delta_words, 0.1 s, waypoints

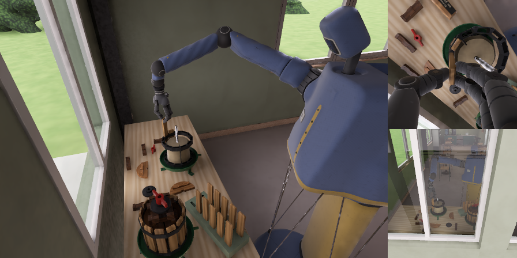R -225 718 1271, 3 100 -2, 87 -4 -50, 5, tips 0 -15 176, 15 13 178, -15 13 177. Base. Camera 1095, -2 54 84, 100 4 0

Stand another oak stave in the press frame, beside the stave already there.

R down 80 tipaway 0 close 5t500526486i500479490m500480490 B500500500
